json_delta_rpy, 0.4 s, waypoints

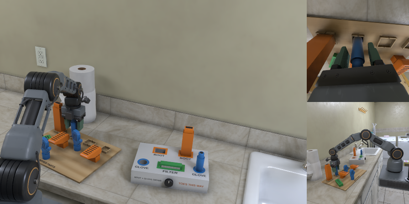R 601 176 76, 0 0 -100, 10 -100 0, 51. Base. Camera -450 -578 809, 85 30 -42, 36 -93 6

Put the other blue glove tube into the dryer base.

{"arm": {"position": {"x": -0.3, "y": -0.1, "z": 0.2}, "rotation": {"roll": 0.1, "pitch": -0.2, "yaw": 0.0}, "grip": 0.18}}
